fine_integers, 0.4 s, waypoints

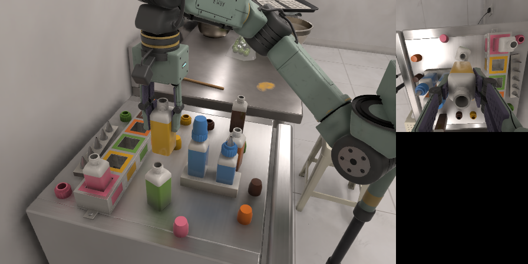R 647 123 213, -1 0 -100, 100 -5 -1, 39. Base. Camera 466 581 538, 19 -79 -58, -96 -26 5
64663,12347,21255,-22748,-21574,71,3945,0,0,0

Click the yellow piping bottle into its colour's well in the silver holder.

75508,10872,19854,-22387,-22028,10,3039,-5,11,0
